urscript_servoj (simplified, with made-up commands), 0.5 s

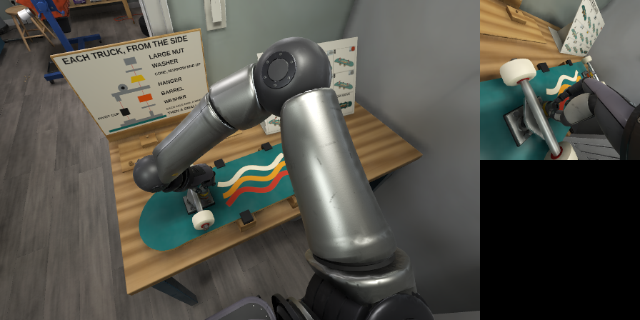R joints 126 10 44 110 98 79 -26, 443 -70 122, 0 0 -100, 34 -94 0, 4, tips 11 26 104, 13 50 105, 5 37 60, -8 34 52. Torso joints 790. Base. Head -25 52. Camera 120 -33 635, 56 -26 -79, -42 -91 0
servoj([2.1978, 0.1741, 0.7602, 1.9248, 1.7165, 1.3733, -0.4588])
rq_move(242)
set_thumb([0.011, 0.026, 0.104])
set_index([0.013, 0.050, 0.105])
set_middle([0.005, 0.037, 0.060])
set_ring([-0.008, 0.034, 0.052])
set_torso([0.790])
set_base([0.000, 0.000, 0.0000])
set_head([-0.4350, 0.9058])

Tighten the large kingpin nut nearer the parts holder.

servoj([2.1882, 0.1681, 0.7636, 1.8988, 1.7523, 1.3929, -0.4314])
rq_move(255)
set_thumb([0.017, 0.054, 0.091])
set_index([0.019, 0.023, 0.090])
set_middle([0.005, 0.037, 0.054])
set_ring([-0.008, 0.034, 0.049])
set_base([0.000, 0.000, 0.0001])
